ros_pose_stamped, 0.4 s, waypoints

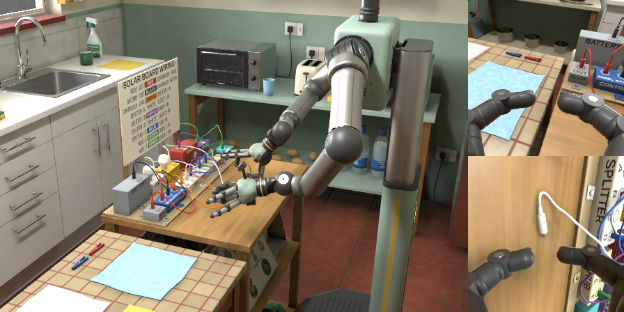R 471 60 62, 62 15 -77, 76 12 64, 20, tips 0 -20 129, 23 103 129, 0 18 130, -23 103 129. L 426 458 158, 94 26 -21, 27 -96 -1, 20, tips 0 20 129, 23 -100 131, 0 -18 131, -23 -102 129. Base. Camera -212 1952 947, 33 -87 -37, -93 -36 1
right_pose: {position: {x: 0.4705, y: 0.0601, z: 0.0621}, orientation: {x: 0.605, y: 0.721, z: 0.272, w: 0.201}}
right_gripper: {position: 0.0203}
right_thumb: {thumb_x: 0.0000, thumb_y: -0.0201, thumb_z: 0.1287}
right_index: {index_x: 0.0230, index_y: 0.1028, index_z: 0.1290}
right_middle: {middle_x: 0.0000, middle_y: 0.0179, middle_z: 0.1303}
right_ring: {ring_x: -0.0230, ring_y: 0.1025, ring_z: 0.1293}
left_pose: {position: {x: 0.4265, y: 0.4579, z: 0.1581}, orientation: {x: -0.773, y: -0.101, z: -0.620, w: 0.088}}
left_gripper: {position: 0.0198}
left_thumb: {thumb_x: 0.0000, thumb_y: 0.0200, thumb_z: 0.1286}
left_index: {index_x: 0.0230, index_y: -0.1003, index_z: 0.1313}
left_middle: {middle_x: 0.0000, middle_y: -0.0175, middle_z: 0.1307}
left_ring: {ring_x: -0.0230, ring_y: -0.1024, ring_z: 0.1289}
base: {forward: 0.0000, left: 0.0000, turn_left: 0.000}

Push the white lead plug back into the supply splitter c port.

right_pose: {position: {x: 0.4885, y: 0.0692, z: 0.0620}, orientation: {x: 0.642, y: 0.700, z: 0.154, w: 0.271}}
right_gripper: {position: 0.0205}
right_thumb: {thumb_x: 0.0000, thumb_y: -0.0207, thumb_z: 0.1291}
right_index: {index_x: 0.0230, index_y: 0.1030, index_z: 0.1291}
right_middle: {middle_x: 0.0000, middle_y: 0.0184, middle_z: 0.1301}
right_ring: {ring_x: -0.0230, ring_y: 0.1022, ring_z: 0.1287}
left_pose: {position: {x: 0.4262, y: 0.4578, z: 0.1581}, orientation: {x: -0.773, y: -0.101, z: -0.621, w: 0.088}}
left_gripper: {position: 0.0201}
left_thumb: {thumb_x: 0.0000, thumb_y: 0.0202, thumb_z: 0.1295}
left_index: {index_x: 0.0230, index_y: -0.1022, index_z: 0.1291}
left_middle: {middle_x: 0.0000, middle_y: -0.0176, middle_z: 0.1308}
left_ring: {ring_x: -0.0230, ring_y: -0.1025, ring_z: 0.1288}
base: {forward: -0.0002, left: 0.0004, turn_left: 0.001}
